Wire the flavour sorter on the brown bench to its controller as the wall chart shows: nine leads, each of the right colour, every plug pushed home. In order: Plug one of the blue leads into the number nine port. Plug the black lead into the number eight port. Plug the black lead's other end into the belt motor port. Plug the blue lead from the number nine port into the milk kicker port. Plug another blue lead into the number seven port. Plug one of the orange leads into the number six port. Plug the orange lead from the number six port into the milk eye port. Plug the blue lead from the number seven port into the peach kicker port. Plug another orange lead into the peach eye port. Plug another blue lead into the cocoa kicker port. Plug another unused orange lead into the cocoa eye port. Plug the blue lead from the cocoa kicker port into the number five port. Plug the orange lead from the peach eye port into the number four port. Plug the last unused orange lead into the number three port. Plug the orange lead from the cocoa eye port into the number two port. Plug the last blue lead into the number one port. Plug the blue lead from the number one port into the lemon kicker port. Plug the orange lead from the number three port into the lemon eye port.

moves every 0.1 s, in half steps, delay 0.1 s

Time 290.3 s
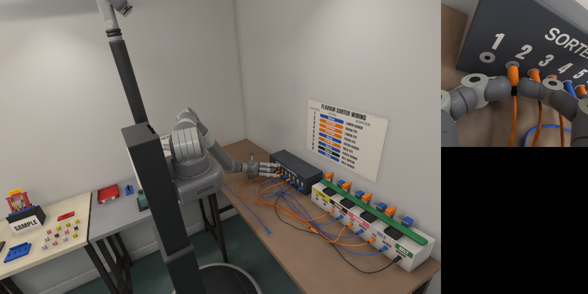C527 R550707560594532514528453416005t500484658i530595676m500513660r470594676e439598543

R501502498498502501500t500497500m500503500
R495504495495504509500t500496500m500504500
R488504490493504517500t500498500i500504498m500504500r500504498
R487506488493504519500i500516492m500502500r500516491
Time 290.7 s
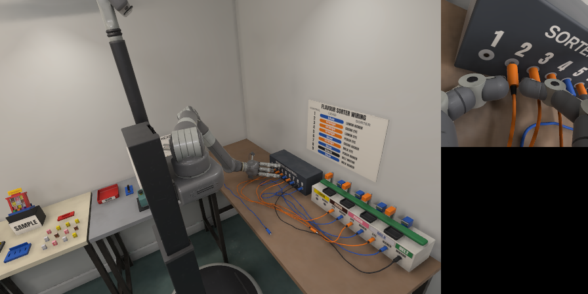C527 R550708559592536511529453417011t500481658i530595676m500516660r470594676e440597544

R488506490495504519500i500517491r500517491
R493502494496504513500i500516490r500516490
Ri500513490r500514490
Ri500512490r500513490
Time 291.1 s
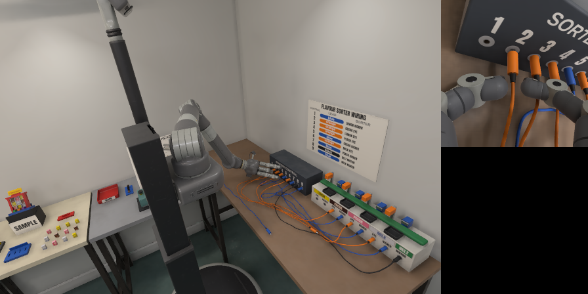C527 R547709558588547508532453418013t500481658i530613666m500517660r470613666e444588544

R502500501t500504500i500509492m500495500r500510492
Rt500505500
Ri500503498m500495500
Rt500504500m500494499
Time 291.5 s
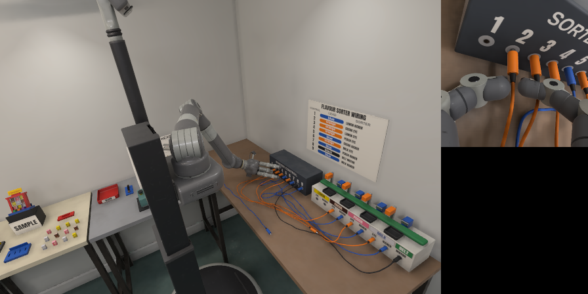C527 R548709558588547507532453418006t500484658i530624657m500513660r470624657e444588544

Rt500504500m500494500
Rt500504500m500495500
Rt500499500m500494500
Rt500502499i500499501m500496498r500499501
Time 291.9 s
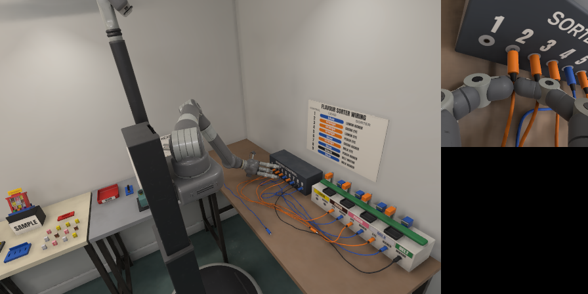C527 R547709558588547507532453418000t500486659i530625657m500509661r470625657e444588544

Rt500504498i500497503m500493496r500495504
Ri500494505r500493506
Ri500494505r500492506
Rt500505497i500494505m500493495r500492506
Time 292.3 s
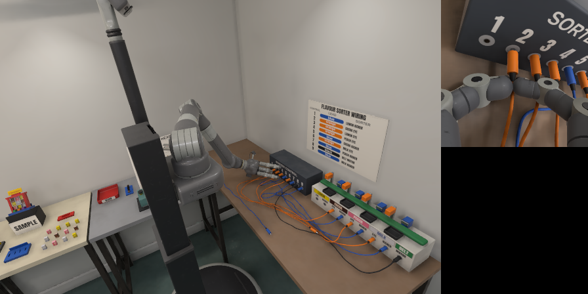C527 R547709558588547508532453418000t500486659i530621661m500508661r470620661e444588544

R504500501t500506497i500492506m500492495r500492506
R506500500i500492506m500491494r500492505
R506498500t500507496i500492505m500490494r500492505
R512498501i500492505r500492505
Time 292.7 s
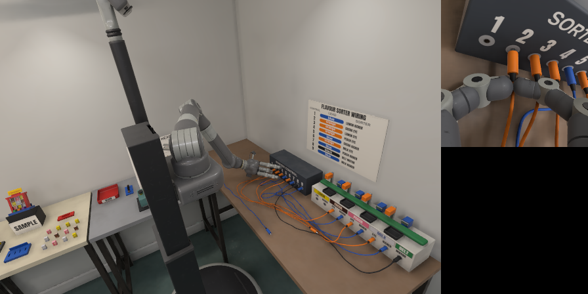C527 R548709558588547508532453418000t500486658i530612667m500509661r470609668e444588544

R518498503i500492505r500492505
R523498506i500492505r500492505
R524498509i500493504r500492504
R519498505
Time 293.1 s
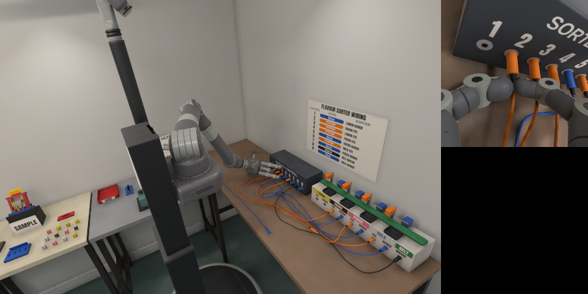C527 R549709558588547508532453418000t500486658i530602673m500509660r470600674e445588544

hold
hold
Rt500507497i500498501r500498501
R514500502i500499500r500499500
R508500500t500504498i500506497m500494497r500507497
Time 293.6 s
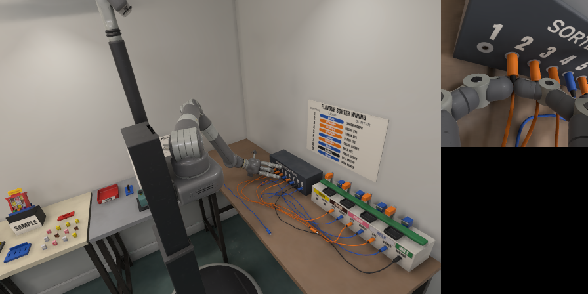C527 R550709559588547508532453418000t500486658i530599675m500509660r470595676e446588544

R501500498t500499499i500516490m500502499r500517491
R495500496t500496500i500516490m500507500r500522487
R488496497500500500500t500495500i500515489m500508501r500517488
R482482499499498502500i500514489m500507501r500513490
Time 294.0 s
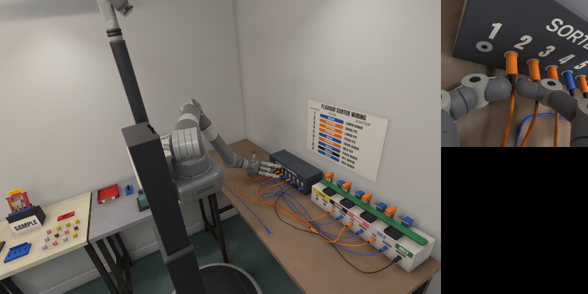C527 R549708558588547507532453418006t500484658i530613666m500513659r470614666e445588544

R478466506499496504500m500503500r500509493
R471454508498490508500t500499500m500501500
R463448513494484513500
R451442519493478517500r500502498
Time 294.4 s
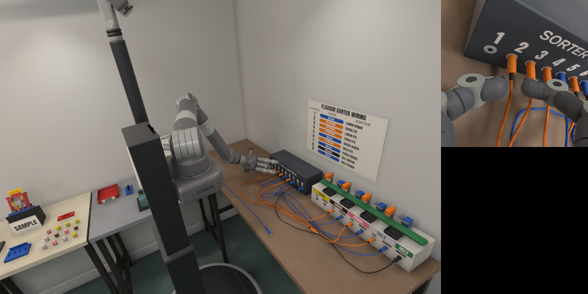C527 R543701560585551512539453421013t500481658i530624657m500517660r470623658e442579543

R442440527493474519500
R435446534493472519500
R428454540493472519500
R425464545491470516500
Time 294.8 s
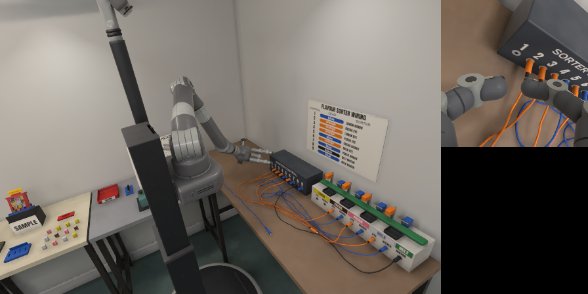C527 R529689566574563525560456433013t500480658i530625657m500517660r470623659e441557538

R423474551492468514500
R423482553494468513500
R423490553496466513500
R424496556497466512500
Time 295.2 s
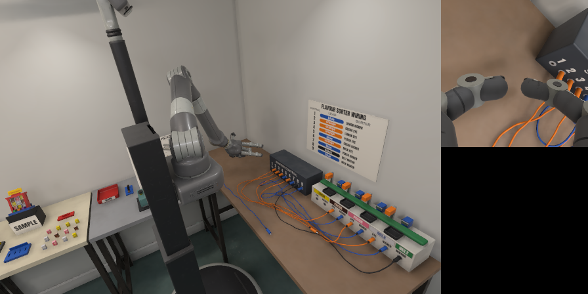C527 R512683578559571537578460453013t500480658i530625657m500517660r470623659e441543532

R426504556497466512500
R426510558499466512500
R428512557501466511500
R430516555502464509500
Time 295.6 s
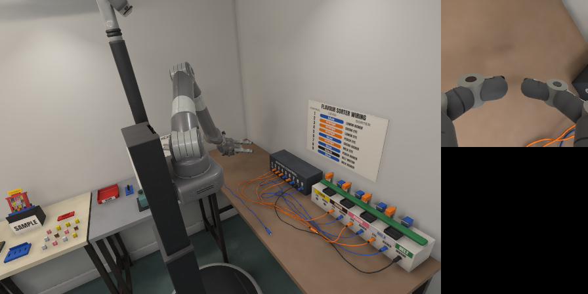C527 R495685590542576549591465476013t500480658i530625657m500517660r470623659e446539529

R433520554504464509500
R435522554506464510500
R437524555505464512500
R437528553507466512500e558534514
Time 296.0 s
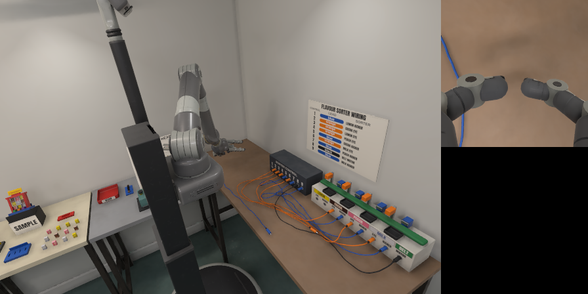C527 R479689603523577559596471500013t500480658i530625657m500517660r470623659e455541531

R440530552509466511500e560542515
R441534548509466511500
R445534547509466513500
R447534548511468513500
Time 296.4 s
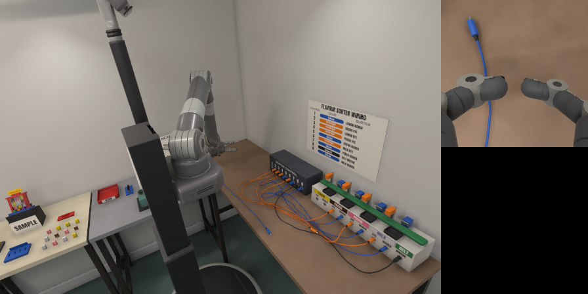C527 R465696614501575567595477523013t500480658i530625657m500517660r470623659e466550534

R450534544513470514500
R458534540511472513500
R468530533509476513500
R484518518506486508500
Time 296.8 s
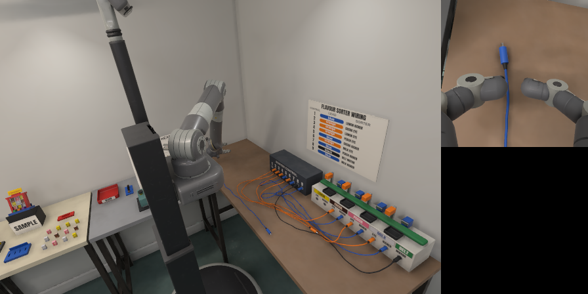C527 R454703624480569570589483542013t500480658i530625657m500517660r470623659e481564536

Re515520500
R500502500
hold
hold
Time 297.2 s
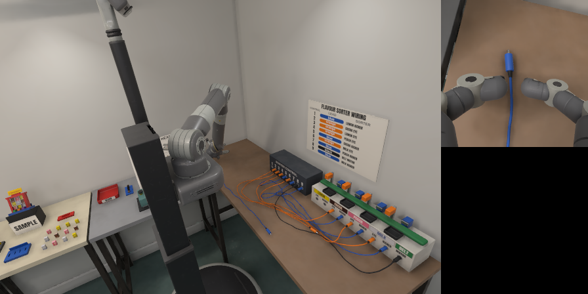C527 R452705625476567570588484546013t500480658i530625657m500517660r470623659e485570536

hold
R492514512
R486530527
R484536535500502500500
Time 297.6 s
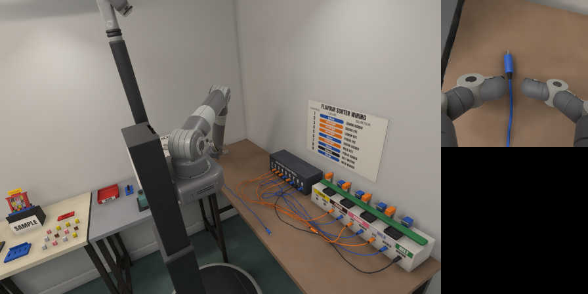C527 R451707627476567570588484546013t500480658i530625657m500517660r470623659e485571536

R487534532
R490528520
R493522509t500504500m500496500r500502498
R499514502t500505500m500495500
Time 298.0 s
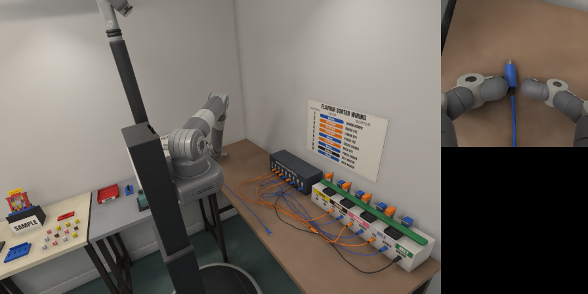C527 R449714633476567570588484545013t500480658i530625657m500517660r470623659e482581539

R500510500m500495500
Rt500504500m500495500
R501502498t500499500m500499500
Rt500501499i500497502m500495497r500501499
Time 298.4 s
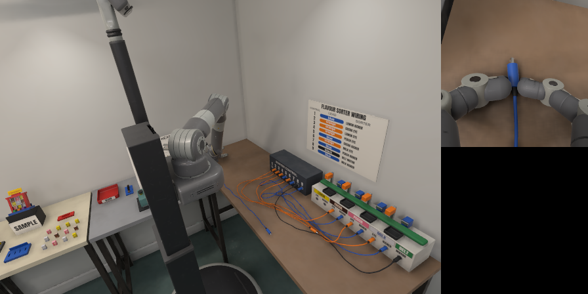C527 R449716633476567570588484545005t500484658i530625657m500513661r470622659e482583539

Rt500504497i500493506m500491494r500497502
Rt500506496i500493506m500490494r500493506
Ri500492506r500492506
Rt500507496i500492506m500489494r500494505
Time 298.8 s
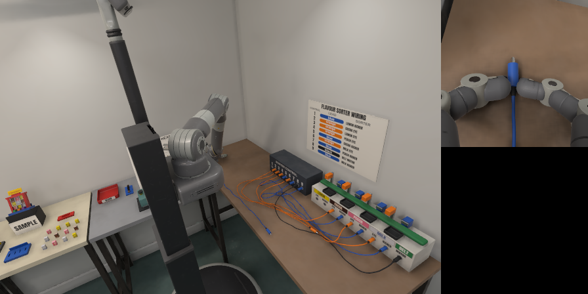C527 R449716633476567570588484545005t500484658i530618662m500512660r470616664e482583539

Ri500492506r500493505
R498500499i500492505r500492505
R498492499i500492505
R498480499i500492505r500492505e501482498
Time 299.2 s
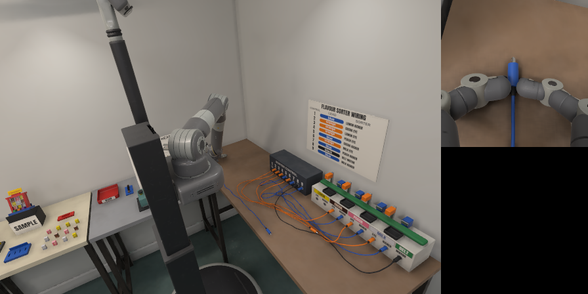C527 R449716633477567571588483545005t500484658i530608669m500512660r470613667e481583540

R504464501501504502500i500492505r500492505e499470498
R510450503504508501500i500493504r500492505e493454496
R522440504504514499500e482446497
R533434507506522500500e474438495
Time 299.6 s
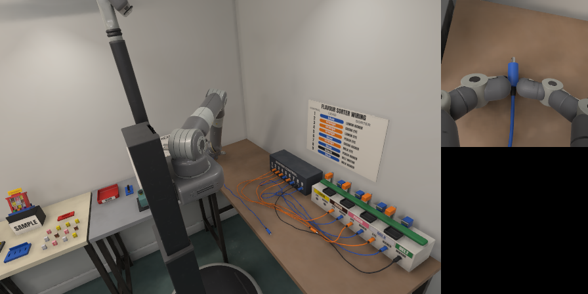C527 R450707633480566573590483540005t500484658i530599675m500512660r470602673e480576539

R548430507509528498500e473438492
R565428504509530496500e472438490
R576434496507532496500
R582442490506534493500
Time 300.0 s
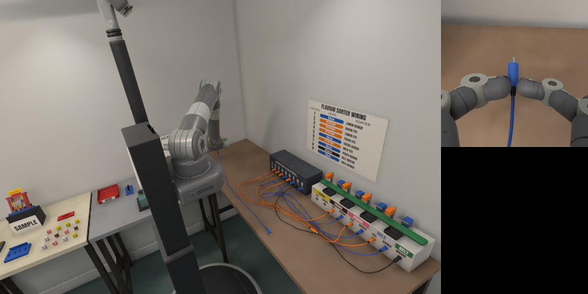C527 R463691635496561579596480520005t500484658i530598675m500512660r470600674e475562537

R586452481506534493500
R589460473504534493500
R589468463503534490500
R585474455503534490500
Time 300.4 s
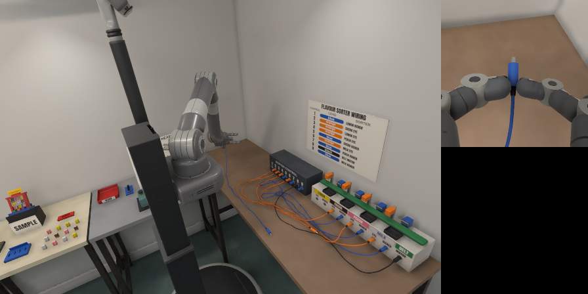C527 R482681630519558579597476495005t500484658i530598675m500512660r470600675e472552534

R584484447500536492500
R584492438498536491500e473486499
R577500432498536491500
R570504428496538491500
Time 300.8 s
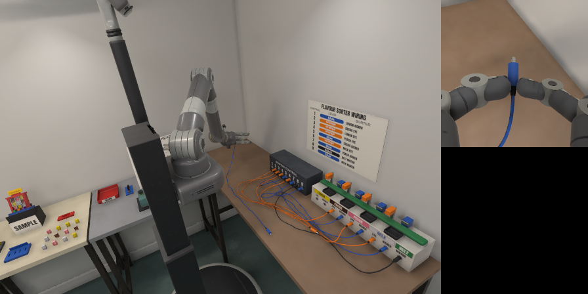C527 R501678617542556572591470471005t500484658i530598675m500512660r470600675e468547533

R567510425494538492500i500499500m500490495
R563516422494536492500
R560522421493536494500
R555526422493538496500i500498501
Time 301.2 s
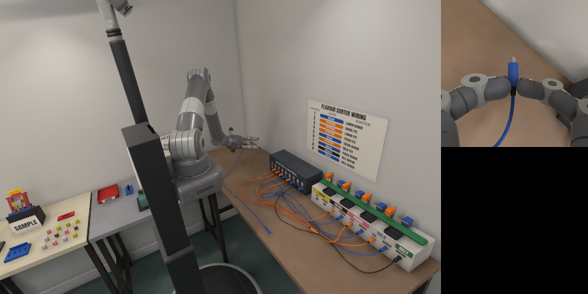C527 R516680600562556555578464449005t500484658i530597675m500512660r470600675e464547533

R551528423491538495500
R546532424490538497500
R543538427490538499500
R543542429490536499500
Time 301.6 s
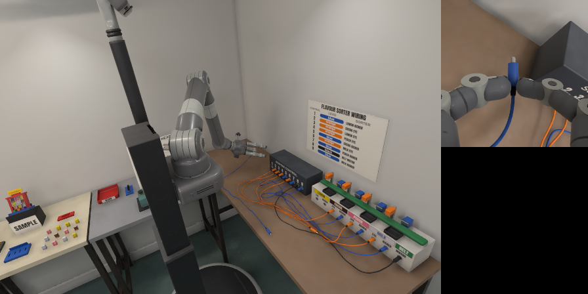C527 R527687583575557533561460431005t500484658i530595676m500512660r470600675e462551536

R540548432490536499500
R538552438491536502500
R534552453493532504500
R531552465493530504500
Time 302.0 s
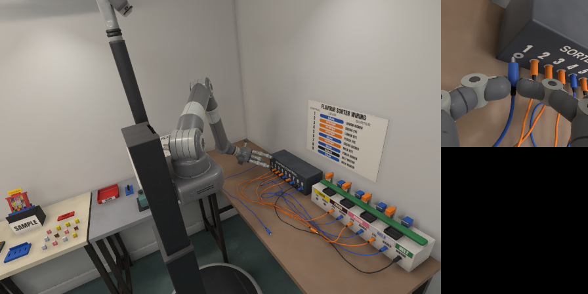C527 R536697568580559508541455421005t500484658i530595676m500512660r470600675e464560539

R524548480493526504500
R517542492495520503500
R511524499498510501500
hold
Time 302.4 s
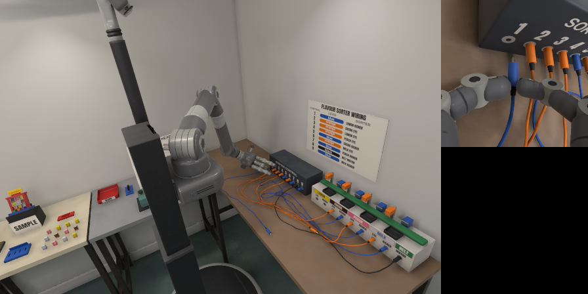C527 R540707564579561492528453416005t500484658i530595676m500512660r470600675e471571541

hold
hold
R507500506
R516500511501500498500
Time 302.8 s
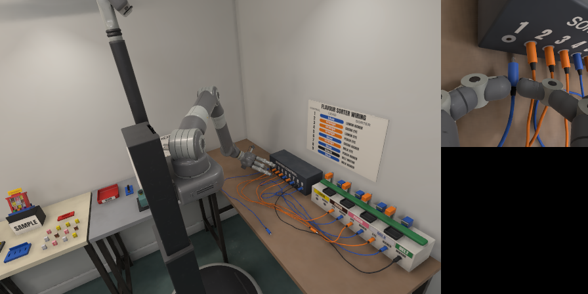C527 R541707565579561492528453417005t500484658i530595676m500512660r470600675e471572541

R520502512
R517502513502498499500
R512500510
R509498505
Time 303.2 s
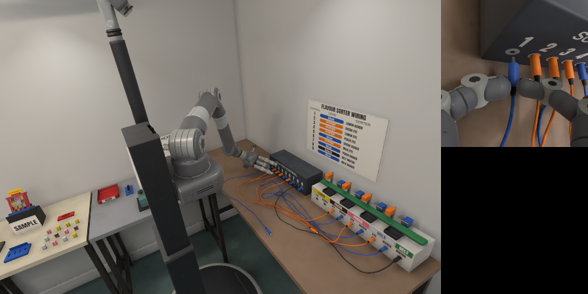C527 R545708567579560493528453416005t500484658i530595676m500512660r470600675e473574541

R510498503
R508500502501498498500
R504502499503492488500
R503502497506486479500
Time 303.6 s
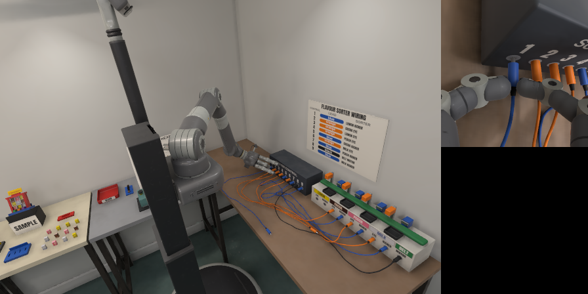C527 R546707568581559494528453416005t500484658i530595676m500512660r470600675e473574541

R501502498509482476500
R501500498509482474500
R501500496509482474500
R501502496509482476500
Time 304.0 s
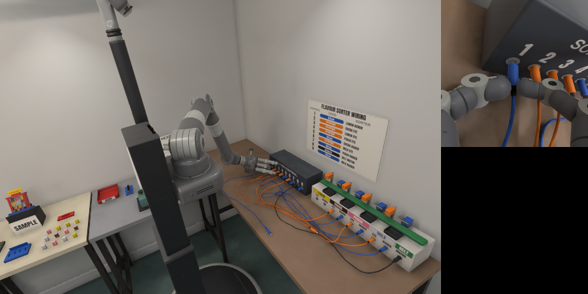C527 R546708568590543509530453417005t500484658i530595676m500512660r470600675e462582544

R502500499506490485500
R506500502502496494500
R508500502
R508500502
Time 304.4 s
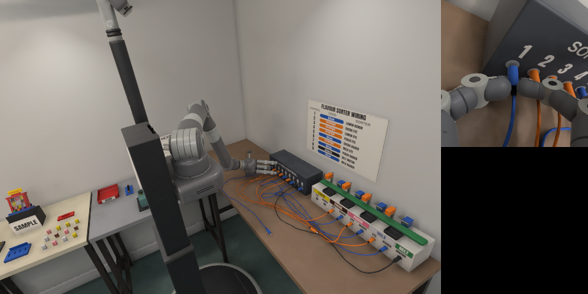C527 R547707568593534516532453418005t500484658i530595676m500513660r470600675e455589545

hold
hold
R506500500500502500500
hold
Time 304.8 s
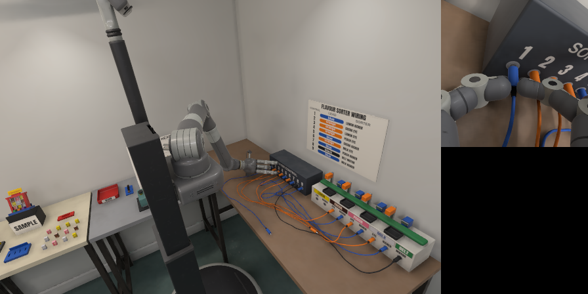C527 R547707568593534516532453418005t500484658i530595676m500513660r470600675e455590545

hold
R504500499t500505497m500492497
R502500499t500502499m500497499
Rt500499500m500501500
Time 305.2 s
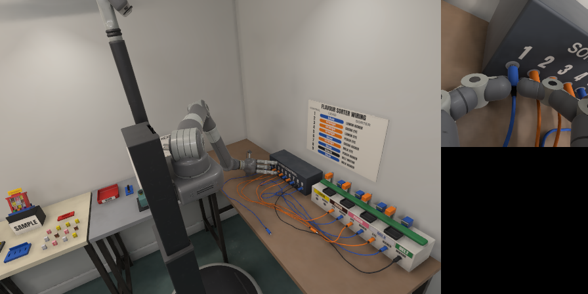C527 R547707568593534516532453418005t500484658i530595676m500513660r470600675e455590545

R501502498499502502500t500498500m500502500
R495504495498504508500t500496500m500504500
R490506491494506515500
R488506490493508517500t500498500i500512493m500503500r500510494
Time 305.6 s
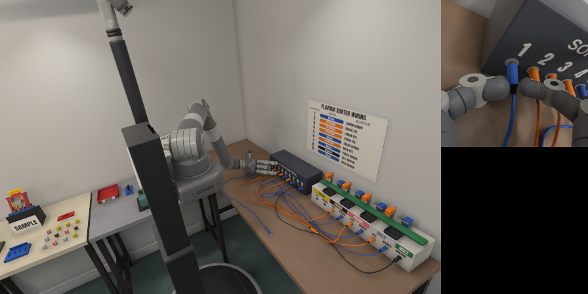C527 R546708567592537514532453418010t500482658i530595676m500515660r470600675e456588545

R490506491493510517500i500517491r500514491
R494504492i500520487r500514491
R497502497499502504500i500516489r500512491
Ri500511491r500510492
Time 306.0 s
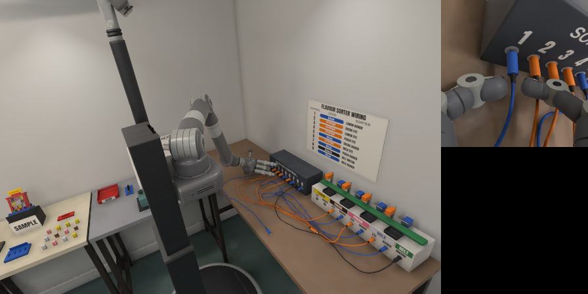C527 R544709565588546508532452418013t500480658i530613666m500517660r470615665e460582544

Rt500505500i500509493m500495499r500508493
R502498501
Rt500505500m500495500
Rt500504500m500495500
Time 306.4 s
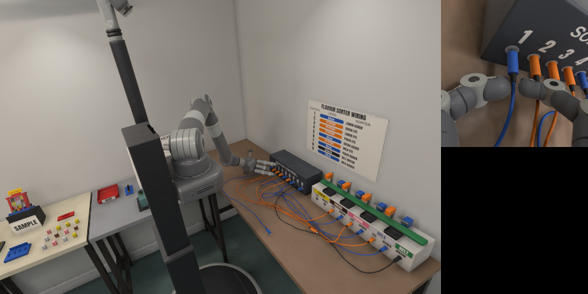C527 R544709565588546508532453418006t500484658i530622659m500513660r470622659e460582544

Rt500503500m500495500
Rt500504500m500495500
Rt500499500m500495500
Rt500501499m500498499
Rt500503498i500499500m500494497r500500499
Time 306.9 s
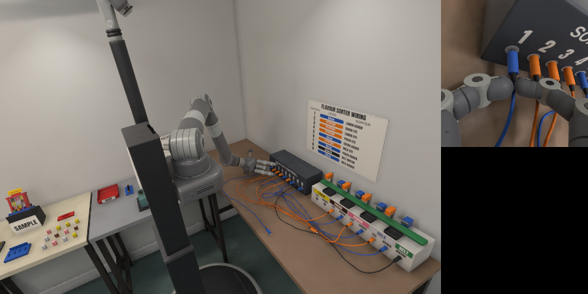C527 R544709565588546508532453418000t500486659i530623658m500510661r470623659e460582544

Ri500497502m500494496r500497502
Rt500504498i500496503r500496503
R502500499i500498502r500498502
Rt500505498i500499501m500493496r500499501
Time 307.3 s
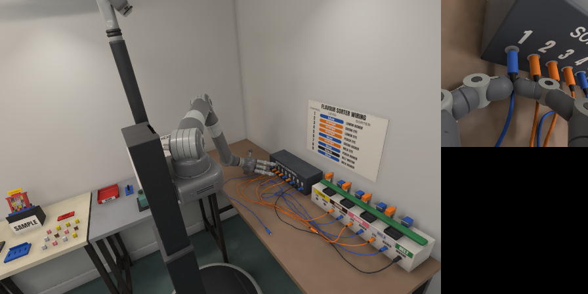C527 R544709565588546508532453418000t500486658i530616664m500509661r470616664e460582544

R504500499t500506497i500499501m500492495r500499501
R506500502i500497502r500497502
R512498503i500496503m500491495r500496503
R517498505t500506497i500496503r500496503
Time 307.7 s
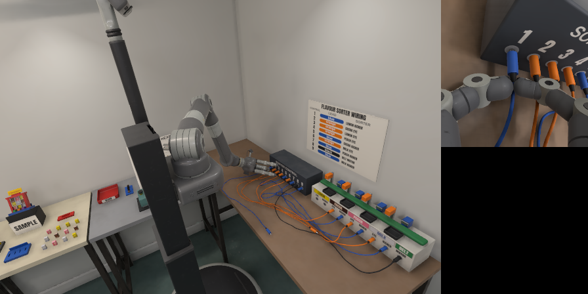C527 R544709565588546508532453418000t500486658i530613667m500509660r470613667e460582544

R521498506i500496502r500496503
R523498506i500497502m500490495r500497502
R519498505
Ri500496503
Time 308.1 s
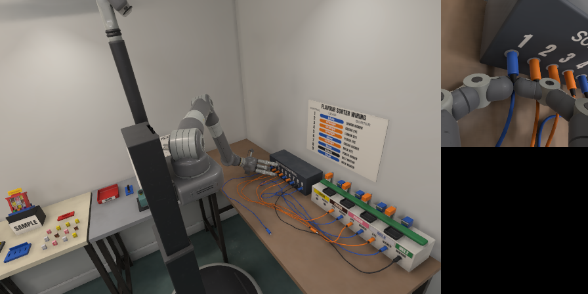C527 R546709566588547508532453418000t500486658i530608670m500510660r470609670e462582544

Ri500497502
Ri500499500
Ri500502499
R508498502t500504498i500509494m500494497r500505496
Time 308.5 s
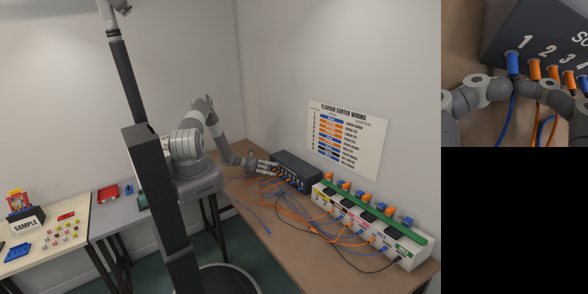C527 R546709566588547508532453418000t500486658i530604673m500509660r470606672e462582544

R499498502t500499499i500518487m500502499r500514490
R494498498t500495500i500513490m500507500
R490494497i500507495m500508500
R485480494500502500500t500495501i500507494m500506501r500505496
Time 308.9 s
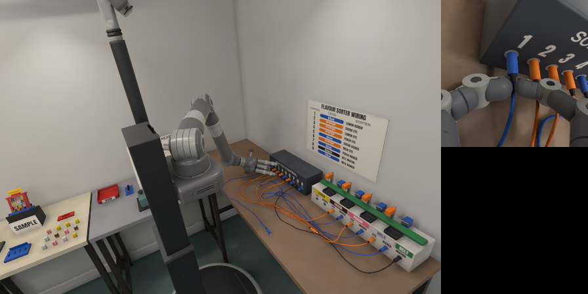C527 R546709566588546508532453418003t500485657i530617664m500511659r470614666e461582544

R482466491502506501500t500498500i500507494r500505496
R479454480504514501500r500505496
R479446465506524502500r500505496
R476442452506532500500r500505495
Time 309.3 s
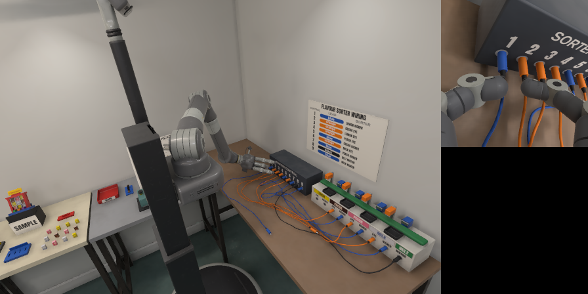C527 R542702563588547504528454416013t500481658i530624658m500517660r470620661e459575543

R477442442506536500500
R477448433508538500500
R479452426509538498500e509450484
R480460422506538500500e511456484
